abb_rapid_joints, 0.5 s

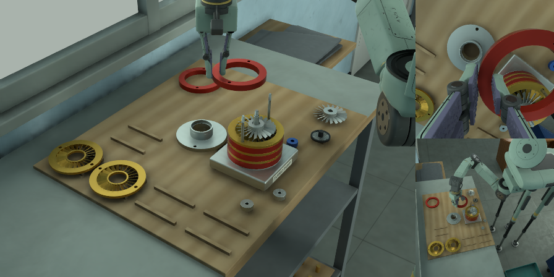R joints 54 112 -69 108 -62 101 -66, 644 43 200, 1 0 -100, -81 -59 0, 16. Torso joints 620. Base. Camera 23 911 780, 48 -65 -59, -81 -59 -1
MoveAbsJ [54.1,112.4,-68.9,107.8,-62.1,101.4,-65.6], vmax, fine, tool0;
g_MoveTo 15.6;
Set_torso [619.9];
Set_base [0.0,0.0,0.0];

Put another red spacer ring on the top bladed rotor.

MoveAbsJ [52.8,114.4,-63.4,119.4,-55.4,98.7,-41.6], vmax, fine, tool0;
g_MoveTo 0.0;
